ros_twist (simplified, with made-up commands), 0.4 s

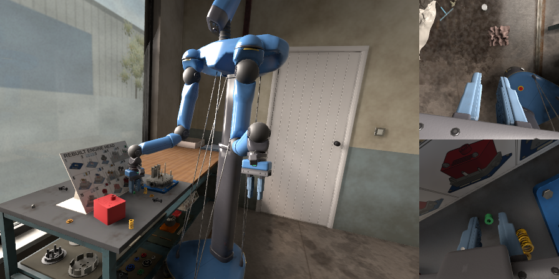R 441 -207 25, 0 0 -100, -98 -20 0, 28. L 286 471 226, 10 14 -98, 26 -96 -11, 24. Base. Camera 868 830 527, -68 -72 -17, -73 67 8

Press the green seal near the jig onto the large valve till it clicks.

right_twist: {linear: {x: 0.000, y: 0.001, z: -0.023}, angular: {x: 0.00, y: 0.00, z: 0.00}}
right_gripper: {position: 0.028}
left_twist: {linear: {x: 0.000, y: 0.000, z: 0.000}, angular: {x: 0.00, y: 0.00, z: 0.00}}
left_gripper: {position: 0.024}
cmd_vel: {linear: {x: 0.000, y: 0.000}, angular: {z: 0.000}}
